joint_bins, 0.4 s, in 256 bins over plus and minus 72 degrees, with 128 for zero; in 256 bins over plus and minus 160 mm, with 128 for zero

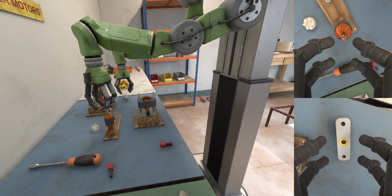R joints 9 -12 60 44 143 112 -61, 499 -261 886, 0 0 -100, -96 -28 0, 47, tips 18 -31 146, 18 32 146, -18 32 146, -18 -32 146. L joints -6 4 53 46 46 -129 20, 559 149 968, 0 0 -100, -85 53 0, 26, tips 18 21 147, 18 -21 146, -18 -21 146, -18 21 146. Torso joints 829. Base. Camera 433 631 1174, -9 -92 -37, -99 12 -6

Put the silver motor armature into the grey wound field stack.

128 128 128 128 128 128 128 96 128 128 128 128 128 128 128 128 128 128 128 128 128 130 121 128 122 137 122 34 128 124 128 128 131 128 128 131 128 128 125 128 128 128 128 128
